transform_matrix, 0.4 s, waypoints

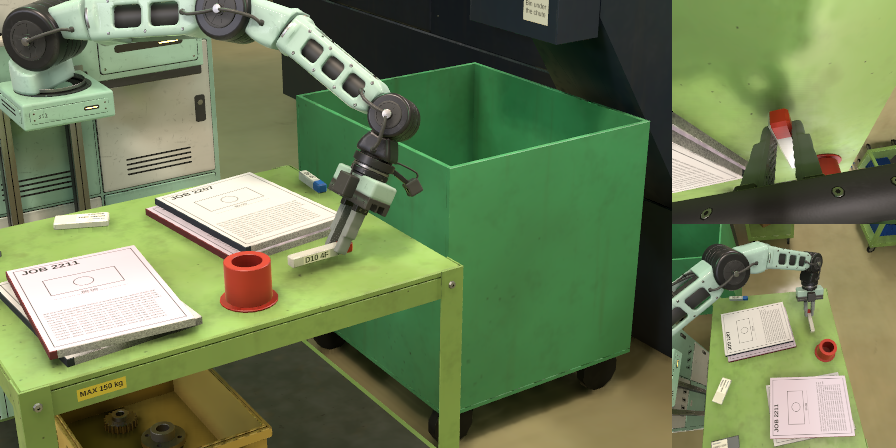R 792 151 913, 1 -50 -87, 100 3 -1, 17. Camera 2230 -689 1645, -80 46 -39, 51 86 -2
matrix: -0.025 1.000 0.007 0.792 0.866 0.025 -0.500 0.151 -0.500 -0.006 -0.866 0.913; gripper: 0.017

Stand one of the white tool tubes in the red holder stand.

matrix: -0.446 0.893 -0.057 0.770 0.670 0.291 -0.683 0.130 -0.593 -0.343 -0.729 0.964; gripper: 0.000
